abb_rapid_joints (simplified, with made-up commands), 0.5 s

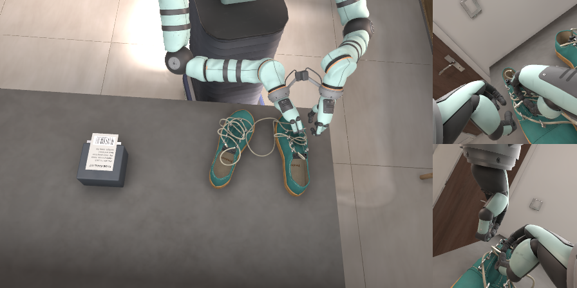R joints 44 15 -50 97 -1 -74 105, 565 42 90, 54 34 -77, 84 -14 52, 0, tips 15 31 90, 17 42 92, 6 37 55. L joints 49 26 -29 99 60 -100 74, 561 78 104, -1 -18 -98, -99 13 -1, 7, tips 14 -26 91, 15 -53 92, 5 -37 61. Torso joints 250. Base. Camera 917 -356 1014, -36 14 -92, 23 97 6
T_ROB_R: MoveAbsJ [43.9,14.8,-49.6,96.9,-1.2,-74.2,104.8], v10, fine, tool0;
T_ROB_R: g_MoveTo 0.0;
T_ROB_R: Set_thumb [15.0,30.7,90.3];
T_ROB_R: Set_index [16.7,42.2,91.6];
T_ROB_R: Set_middle [5.6,37.2,55.4];
T_ROB_L: MoveAbsJ [48.8,26.3,-29.3,99.4,60.1,-99.9,74.2], v10, fine, tool0;
T_ROB_L: g_MoveTo 6.8;
T_ROB_L: Set_thumb [14.3,-25.6,90.7];
T_ROB_L: Set_index [14.7,-53.3,91.6];
T_ROB_L: Set_middle [5.1,-36.7,61.3];
Set_torso [249.7];
Set_base [0.0,0.0,0.0];

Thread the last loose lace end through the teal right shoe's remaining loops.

T_ROB_R: MoveAbsJ [47.7,11.6,-51.1,90.8,-0.2,-84.2,99.1], v50, fine, tool0;
T_ROB_R: Set_thumb [15.6,34.1,88.5];
T_ROB_R: Set_index [16.8,38.2,89.6];
T_ROB_R: Set_middle [5.6,37.1,55.8];
T_ROB_L: MoveAbsJ [43.6,27.1,-21.9,93.0,66.9,-80.1,59.4], v60, fine, tool0;
T_ROB_L: g_MoveTo 7.0;
T_ROB_L: Set_thumb [14.3,-25.7,90.7];
T_ROB_L: Set_index [14.5,-53.3,91.6];
T_ROB_L: Set_middle [4.7,-37.0,61.5];
